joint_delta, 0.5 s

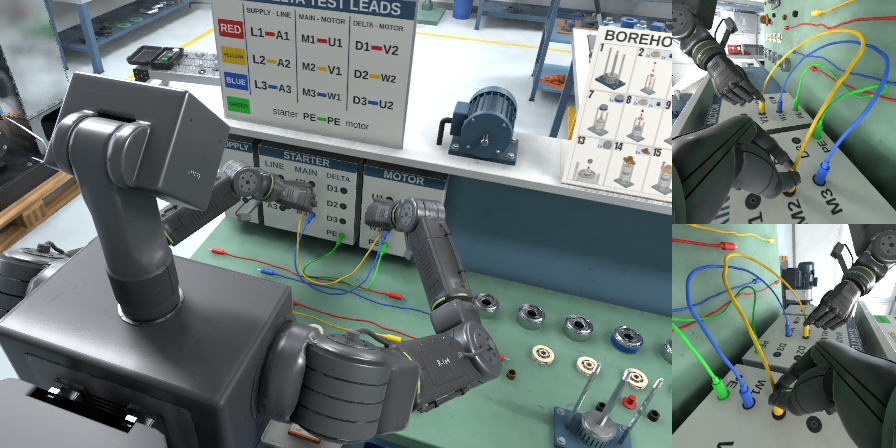R joints 49 28 -40 80 66 -52 -80, 671 -114 166, 72 1 -69, -1 100 0, 0, tips 14 33 105, 15 47 107, 5 37 57, -8 33 52, -18 33 46. L joints 49 23 -40 80 59 -53 -75, 670 75 165, 72 0 -70, -1 100 -1, 0, tips 14 -30 104, 15 -44 105, 5 -36 59, -9 -34 53, -18 -33 48. Torso joints 802. Base. Camera -260 -311 889, 75 25 -61, 33 -94 2

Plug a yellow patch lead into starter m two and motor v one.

R519478499443516506463500t500515494i501483494m500500496r500500497l500501498 L517484500448517510466500t500488496i501512495m500500495r500500496l500499496 B500500500
